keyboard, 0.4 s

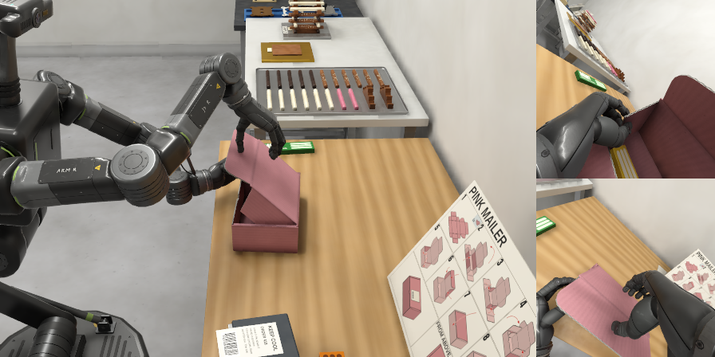R -27 679 1201, -13 99 -1, 99 13 8, 59, tips 15 10 124, 21 84 126, 4 84 126, -13 85 121, -27 87 110. L -22 798 1304, 98 -1 -22, -22 5 -97, 0, tips 19 -48 120, 23 -60 122, 3 -60 121, -12 -75 121, -28 -77 109. Base. Camera 896, 0 54 84, 100 0 0

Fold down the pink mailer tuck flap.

R> a4 f32 i1 l6
